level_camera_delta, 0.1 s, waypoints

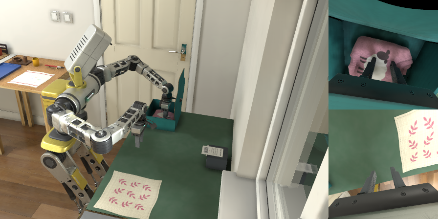R -83 973 1303, 0 100 1, -28 1 -96, 41. L 63 1088 1754, 0 100 0, -23 0 -97, 40. Base. Camera 1124, 2 51 86, 100 -5 0

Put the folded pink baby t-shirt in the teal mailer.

R501500500500501500500 L500486500500500499500 B500501500
